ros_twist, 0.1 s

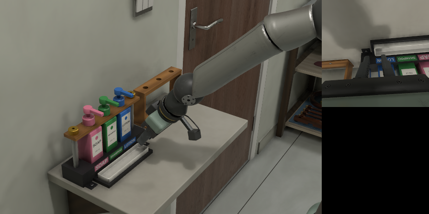R 563 91 48, 56 0 -83, 0 100 0, 27. Camera -46 937 742, 48 -72 -50, -83 -56 2

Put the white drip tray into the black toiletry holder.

twist: {linear: {x: -0.086, y: -0.002, z: 0.173}, angular: {x: 0.00, y: 0.00, z: 0.00}}
gripper: {position: 0.042}
